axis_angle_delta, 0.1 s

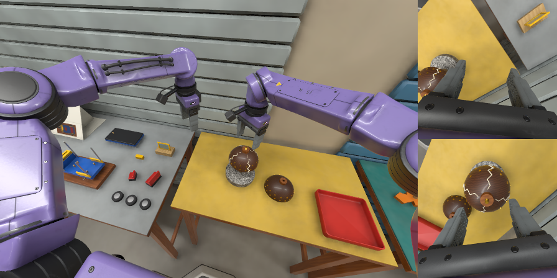R 562 -2 1045, 0 0 -100, 64 77 0, 70. L 563 222 1075, 0 0 -100, 71 70 0, 70. Base. Head 16 46. Camera 128 22 1466, 67 19 -72, 27 -96 0

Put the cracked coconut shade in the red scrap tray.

right position: 0.0 -0.1 -0.8; gripper: 6.1
left position: 0.0 0.0 0.0; rotation: 0.21 0.08 0.97 0.1
